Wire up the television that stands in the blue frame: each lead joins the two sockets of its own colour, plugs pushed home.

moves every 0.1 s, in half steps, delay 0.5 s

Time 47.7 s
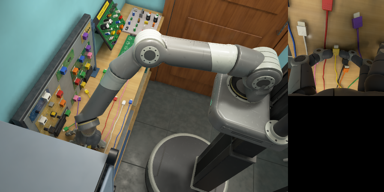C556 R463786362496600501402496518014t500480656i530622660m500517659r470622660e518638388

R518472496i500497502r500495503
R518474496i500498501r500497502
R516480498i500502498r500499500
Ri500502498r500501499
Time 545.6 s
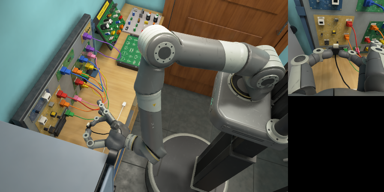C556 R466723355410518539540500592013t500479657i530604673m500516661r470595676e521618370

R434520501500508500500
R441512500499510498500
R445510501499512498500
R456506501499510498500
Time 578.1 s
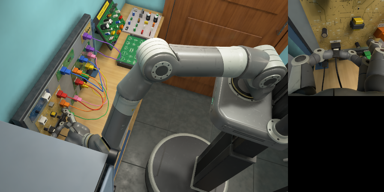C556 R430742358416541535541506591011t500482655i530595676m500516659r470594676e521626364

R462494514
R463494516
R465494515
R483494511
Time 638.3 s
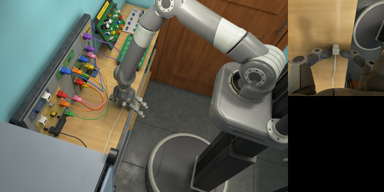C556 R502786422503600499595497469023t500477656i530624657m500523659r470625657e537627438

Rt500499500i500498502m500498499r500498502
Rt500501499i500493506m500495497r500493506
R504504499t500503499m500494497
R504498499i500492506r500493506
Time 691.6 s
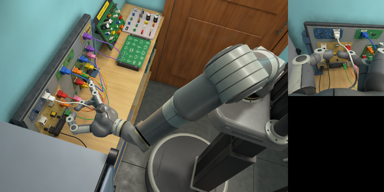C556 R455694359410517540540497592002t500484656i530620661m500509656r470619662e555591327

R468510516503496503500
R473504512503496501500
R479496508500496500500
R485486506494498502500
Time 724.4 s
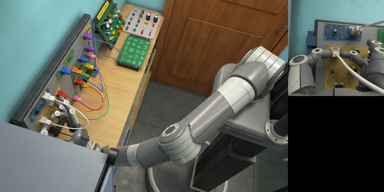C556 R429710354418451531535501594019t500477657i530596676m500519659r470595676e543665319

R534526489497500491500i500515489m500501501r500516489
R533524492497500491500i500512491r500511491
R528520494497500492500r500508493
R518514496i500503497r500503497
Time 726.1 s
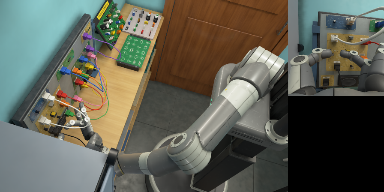C556 R443722350414461532535500594020t500477658i530622659m500520660r470619662e550664312

R567508486492498477500
R570504487492498477500
R571498489492496479500
R573496495492496479500e524436491
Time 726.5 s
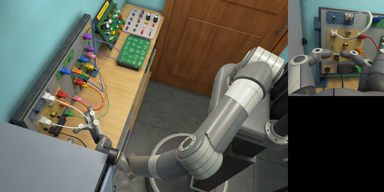C556 R453725347409474533534500594020t500477658i530623658m500520660r470619662e555654305

R575494500492496479500e522434496
R573494503493496481500e523442498
R567494503496496482500e520450501
R552494502498496488500
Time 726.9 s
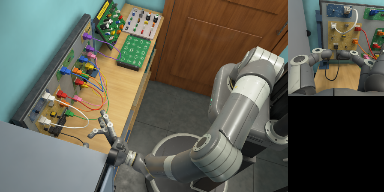C556 R466727344406491533533500594020t500477658i530624657m500520660r470619662e561640301

R536496504497498492500
R518498504498498494500
hold
R501500502
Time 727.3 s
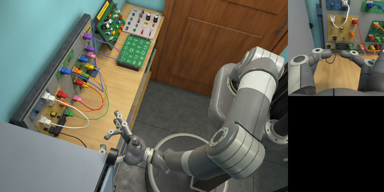C556 R483727343405508529530501596020t500477658i530625657m500520660r470619662e567626299

hold
hold
hold
R500500500
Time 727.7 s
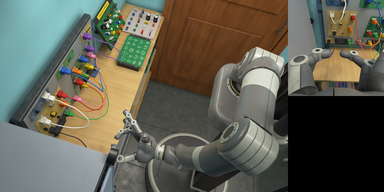C556 R494726344405518526526500596020t500477658i530625657m500520660r470619662e569619300

hold
hold
hold
hold
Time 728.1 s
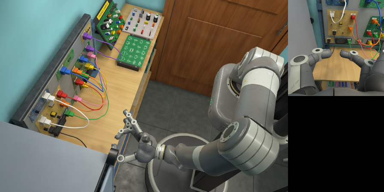C556 R494726344405518526526500596020t500477658i530625657m500520660r470619662e569619300

hold
hold
hold
hold
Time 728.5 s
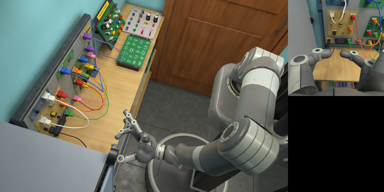C556 R494726344405518526526500596020t500477658i530625657m500520660r470619662e569619300

done
